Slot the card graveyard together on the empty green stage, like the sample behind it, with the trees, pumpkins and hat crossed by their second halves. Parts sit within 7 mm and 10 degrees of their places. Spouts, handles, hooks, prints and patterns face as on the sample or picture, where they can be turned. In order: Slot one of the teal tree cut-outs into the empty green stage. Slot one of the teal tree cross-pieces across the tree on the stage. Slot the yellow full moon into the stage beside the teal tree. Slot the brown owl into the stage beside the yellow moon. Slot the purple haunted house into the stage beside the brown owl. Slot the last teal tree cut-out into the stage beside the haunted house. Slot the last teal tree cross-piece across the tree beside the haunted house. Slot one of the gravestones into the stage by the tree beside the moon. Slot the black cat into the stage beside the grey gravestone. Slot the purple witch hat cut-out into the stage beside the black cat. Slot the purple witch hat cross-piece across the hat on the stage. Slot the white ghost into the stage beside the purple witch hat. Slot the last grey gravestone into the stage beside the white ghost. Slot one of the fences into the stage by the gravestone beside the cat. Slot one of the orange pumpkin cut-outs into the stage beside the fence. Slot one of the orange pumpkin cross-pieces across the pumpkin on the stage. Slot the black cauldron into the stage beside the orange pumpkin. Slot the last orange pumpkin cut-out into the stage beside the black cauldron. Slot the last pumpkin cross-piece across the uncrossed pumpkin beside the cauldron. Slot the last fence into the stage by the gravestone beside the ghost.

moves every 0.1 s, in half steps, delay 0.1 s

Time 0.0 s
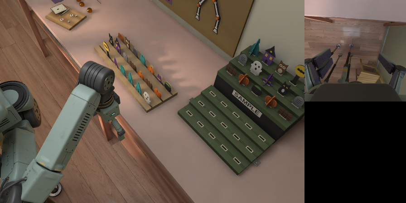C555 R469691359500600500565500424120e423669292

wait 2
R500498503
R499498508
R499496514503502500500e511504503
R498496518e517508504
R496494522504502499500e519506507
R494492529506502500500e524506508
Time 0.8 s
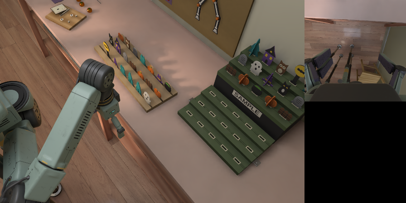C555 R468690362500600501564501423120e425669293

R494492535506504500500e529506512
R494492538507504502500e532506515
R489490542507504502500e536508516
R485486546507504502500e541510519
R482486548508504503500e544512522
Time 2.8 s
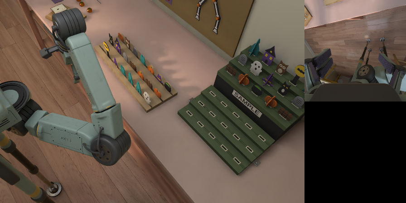C555 R431671408471592525541535416120e474683339

R436480500489504523500e528524606
R441480494486502523500e520524610
R444480485485502522500e513526611
R449482481480500520500e506526615
R455484476478500520500e497526615
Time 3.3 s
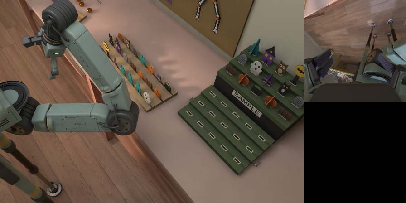C555 R414665407453587516531534411120e481689368

R462486472473500518500e489528617
R466490468471498515500e480530622
R474492467469496514500e470530617
R482494465468496509500e462532617
R491494465466496506500e451526616
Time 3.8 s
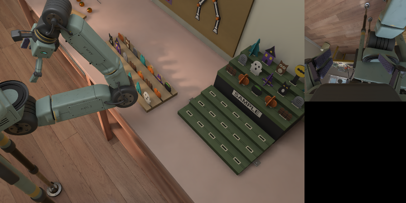C555 R404662400440580496528516405120e477696400

R496496466466494501500e442522613
R504496465469488498500e434516607
R509494462476480497500e428504599
R514492458485470495500e419494599
R521490457495462494500e415480591
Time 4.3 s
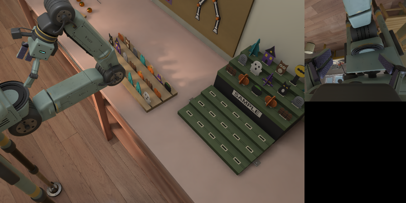C555 R403661390441574469537490407120e461701429

R529490458499456493500e411466584
R539494463502456493500
R547498472505454493500e400468568
R555504481505454493500e369462576
R557508495506454492500e375466561
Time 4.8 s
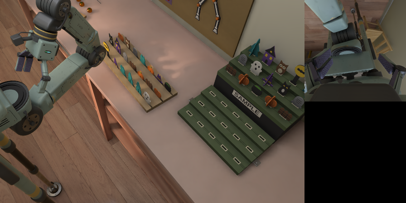C555 R414659379464577448571487431120e431691453

R559512506508456491500e387468541
R563516519509456492500e385468533
R559520530512458492500e387472526
R556522542512460492500e390470515
R552524553513460494500e389470508
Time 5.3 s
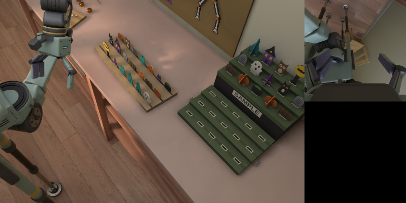C555 R429663382487583445590486458120e407685461

R543526561514462495500e388472500
R537530572516462497500e390474493
R527530578517462498500e397476487
R518530580517464498500e402474480
R508530584517468501500e407470473
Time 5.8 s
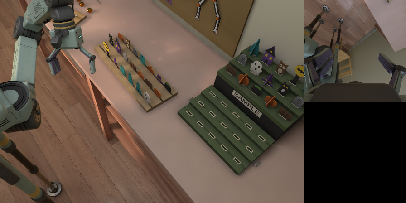C555 R440672402509590458599487494120e373677459

R498532588518468502500e411474469
R488532586517470504500e420478467
R481530587517472504500e423478464
R472530586515472505500e426476459
R465530582514474506500e433478458
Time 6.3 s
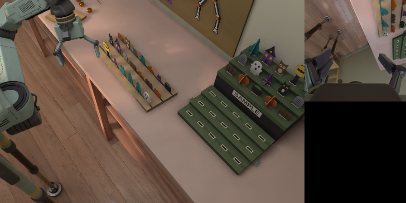C555 R439680423516595473598489517120e355673452

R459528577515476508500e439480458
R455526570514478509500e446482460
R451526565512480508500e450484459
R450522558511482509500e456482459
R449520551509482510500e460484461
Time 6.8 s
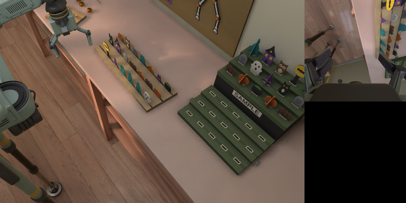C555 R427688444513598487593492537120e339668441

R446520548508484509500e463486461
R448518541508486509500e467486463
R450516537508486509500e472486466
R453514531507488507500e476492470
R459512526504490507500e479492473
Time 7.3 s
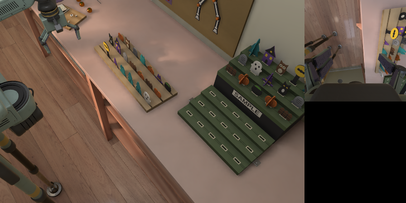C555 R413693456506600496587497550120e329665431

R462512520504492507500e484490476
R468510518504494504500e486496481
R472508514503494503500e488498484
R480504510501494504500e491494487
R484502506e495496491
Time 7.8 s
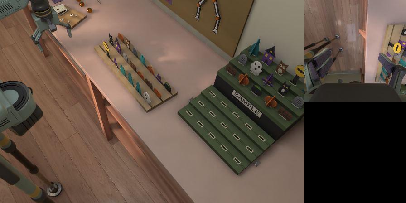C555 R403696462502600499583499556120e325663425

R493502504501498501500e498498494
R497502503
hold
hold
B501499500
B506494500
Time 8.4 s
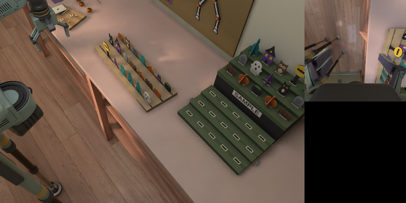C555 R401697463500600500582500557120e324663424

B512487500
B519479500
B525473500
B531468500
B534465500
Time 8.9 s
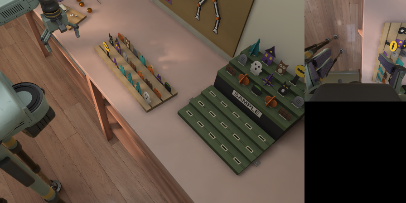C555 R414696461500600500582500557120e335663422

B536462500
B538461501
B538461501
B536462500
B533465500
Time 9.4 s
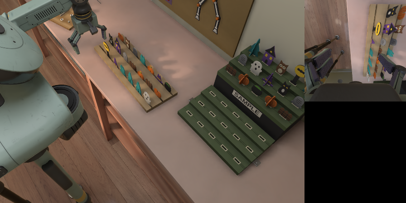C555 R443697459500600500582500558120e364663420

B530469500
B525474500
B519480500
B512487500
hold
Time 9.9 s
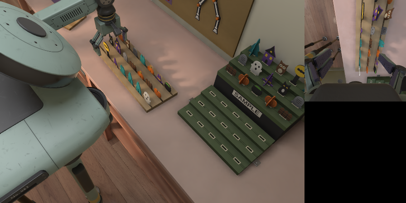C555 R463697456500600500582500558120e385663417

hold
hold
hold
hold
hold
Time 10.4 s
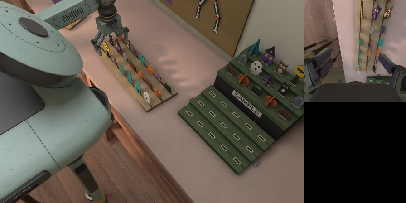C555 R464697456500600500582500558120e387663417

hold
R504512502500500500460
R510524502500500500460
R514528504500500500460
R514528504500500500460
R511530503500500500460
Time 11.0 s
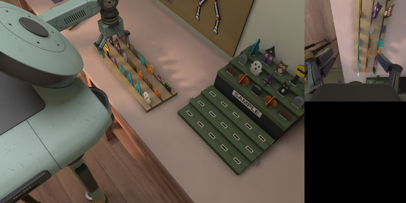C555 R466701457500600500582500558109e388664419

R511530503500500500460
R513530502500500500460
R511530503500500500460
R508530503500500500460
R508530503500498500460
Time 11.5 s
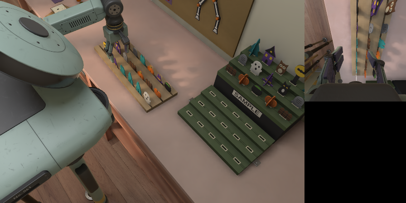C555 R469709458500600500582500558064e389667422

R507532502501498499465
R506532500
R503528500
R503526500
R500516500
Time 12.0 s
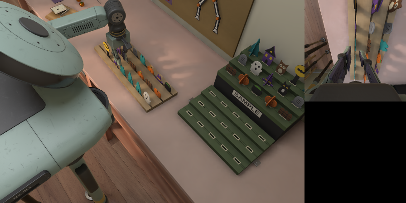C555 R471717458500600500581500558020e388671423

hold
hold
R500500500
R500506500
R500530500
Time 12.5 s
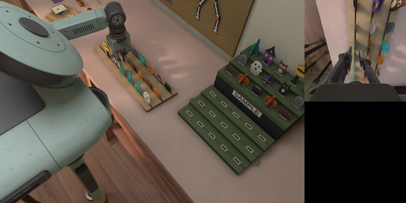C555 R471719458500600500581500558020e388672423

R500554500500502500494
R500560500
R499550499500500500480
R500528500
hold
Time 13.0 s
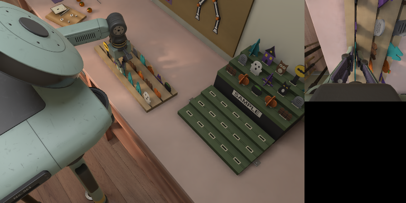C555 R471732458500600500582500558004e387678424

hold
hold
hold
R500496500
R500486500
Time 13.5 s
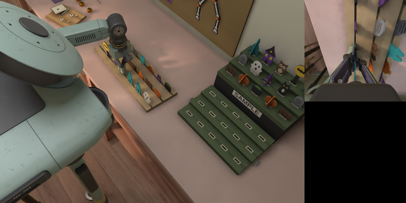C555 R471732458500600500582500558002e387678424

R500474500e502480496
R500454500
R504438496
R529438482
R559442464
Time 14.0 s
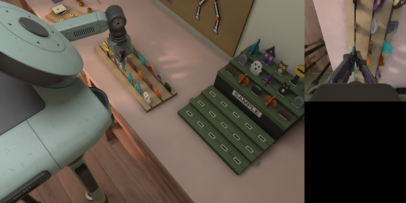C555 R472721458501600500581499558002e388673423

R579458451
R587478444499498501500
R590490442
R590494442e574484547
R591496443e579500553
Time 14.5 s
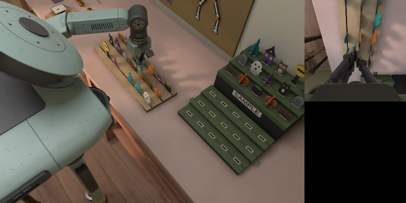C555 R494713443499600500581501559002e403662432

R593496442e587492546
R593496442e592496544
R594496440e602504543
R591498443e604502533
R593496442e613512531
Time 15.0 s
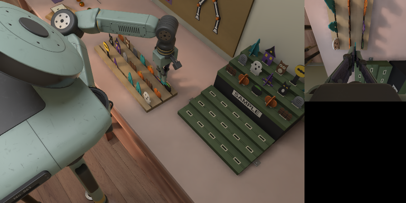C555 R519712427499600500581501559002e429660445

R591496440500498497500e612508521
R593498442
R593496442
R590496442e614512495
R590496442e614520490
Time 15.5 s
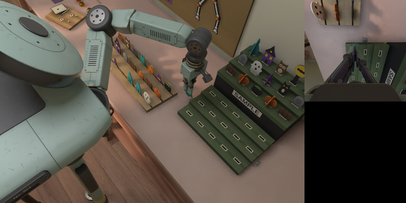C555 R547710409500600500581500559002e466661448

R591498443
R591496443
R591494443
R593496442
R591496443
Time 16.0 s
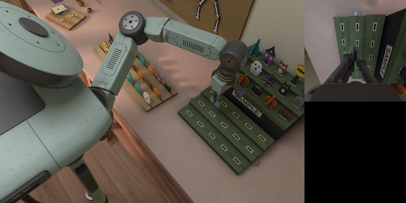C555 R569710395499600500581501559002e489660441

R591496443501498499500
R593496445
R596498442
R593500445
R590508444
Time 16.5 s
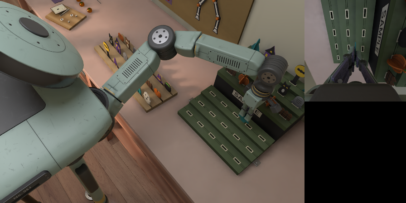C555 R594709378498600500580501560002e514661423

R584518450
R559528467
R532530485
R511520498
R504508502
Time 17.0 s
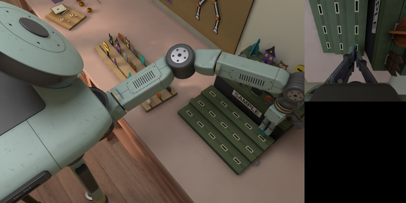C555 R610715368499600500580500560002e529667406

hold
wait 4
R499498501
hold
hold
hold
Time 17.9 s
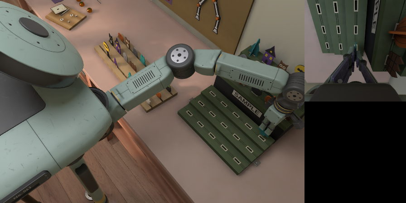C555 R610715369500600500580500560002e529667406

R507504496
R512508492
R510522494
R503534497
R500536500
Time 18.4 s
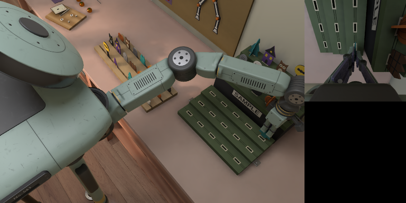C555 R612718368500600501580500560002e530668405

R500530500
R500526500
R500522500
R501510501
R501504501
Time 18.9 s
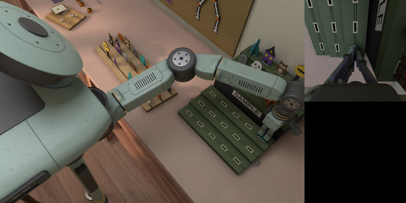C555 R612724367500600500580500560002e531671406

hold
hold
R500502500500498500510
R500500500500498500514
hold
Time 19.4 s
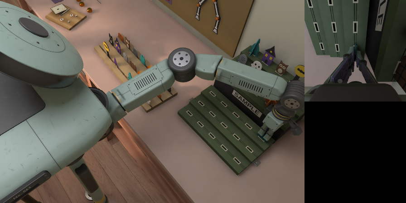C555 R612724368500600500580500561006e531671406

hold
hold
R501494499
R500474500
R497450503
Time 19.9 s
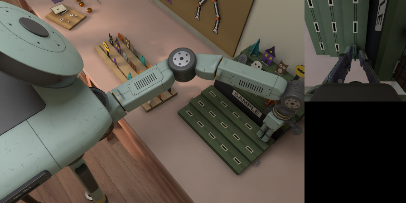C555 R612723368500600500580500561020e531671406

R475438514
R449440527500502500500
R424460541
R409480548
R405494550
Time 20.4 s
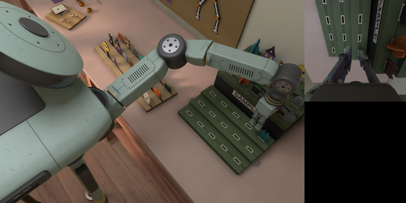C555 R599709374501600500580499560020e523663414

R405500550
R403502551
R403502551
R402504549500502503500
R402504549
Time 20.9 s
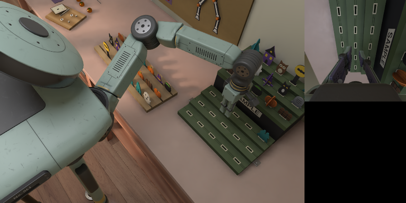C555 R574709388501600500580499560020e500659434

R402502552
R402502552
R403502551
R402502549499502501500
R402504549
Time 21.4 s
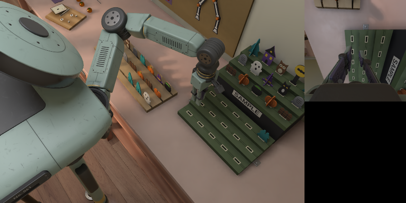C555 R548710401501600500581499559020e473660446

R403504551
R403502551
R403502551
R403502551
R403504551500502503500e385514479
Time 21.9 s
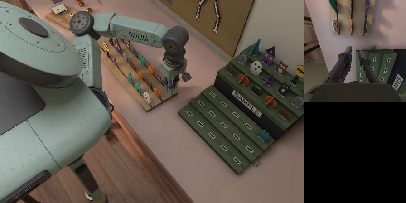C555 R521710415501600500581499559020e443667451

R405506550e380502465
R403508551e377498452
R409514548e388502447
R415522543e399504443
R439530530e428498452
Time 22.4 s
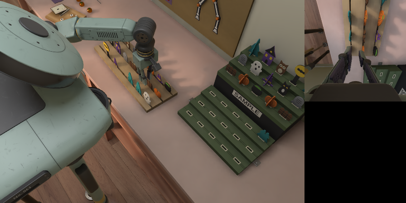C555 R496713428501600500582500558020e411670441

R469532517501502501500e463500474
R490522506e488502492
hold
hold
hold
R500520500
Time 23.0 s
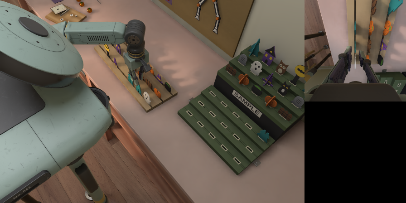C555 R490718431500600500582500557020e400670434

R501538499500500500494
R501542499
R500534500500500500480
R500518500
hold
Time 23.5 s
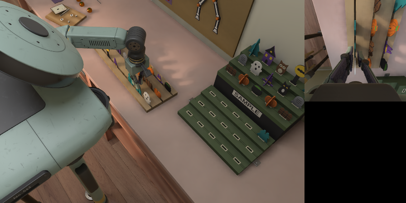C555 R490726431500600500582500557008e400674435

hold
hold
hold
R500498500
R500488500
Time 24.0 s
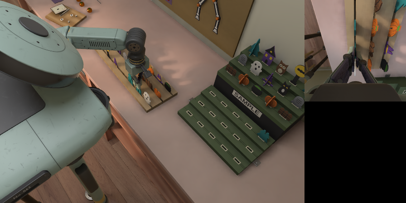C555 R490727431500600500582500557002e400674435

R500474500
R500454500
R503434497500504500500
R518420490500516500500
R538416482500526500500
